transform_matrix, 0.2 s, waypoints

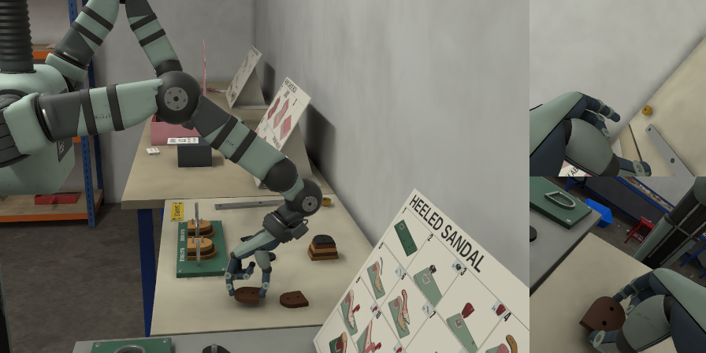R 482 -248 24, -7 -29 -96, -98 21 1, 28, tips 13 11 104, 13 66 105, 5 36 61, -8 34 54. L 511 230 162, 33 0 -94, -94 0 -33, 40, tips 13 -3 104, 13 -75 105, 5 -36 62, -8 -34 55. Base. Camera 392 -1196 553, 12 94 -31, 99 -13 1
right matrix: -0.202 -0.977 -0.072 0.482 -0.934 0.214 -0.287 -0.248 0.295 0.010 -0.955 0.024; gripper: 0.028; thumb: 0.013 0.011 0.104; index: 0.013 0.066 0.105; middle: 0.005 0.036 0.061; ring: -0.008 0.034 0.054
left matrix: 0.002 -0.944 0.330 0.511 -1.000 -0.001 0.003 0.230 -0.003 -0.330 -0.944 0.162; gripper: 0.040; thumb: 0.013 -0.003 0.104; index: 0.013 -0.075 0.105; middle: 0.005 -0.036 0.062; ring: -0.008 -0.034 0.055
base: 0.000 0.000 0.000

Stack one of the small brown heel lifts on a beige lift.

right matrix: -0.384 -0.914 -0.129 0.476 -0.875 0.405 -0.267 -0.235 0.296 0.010 -0.955 0.058; gripper: 0.013; thumb: 0.014 0.027 0.102; index: 0.015 0.051 0.102; middle: 0.005 0.036 0.058; ring: -0.008 0.034 0.052
left matrix: 0.002 -0.944 0.330 0.511 -1.000 -0.001 0.004 0.230 -0.004 -0.330 -0.944 0.163; index: 0.013 -0.076 0.105
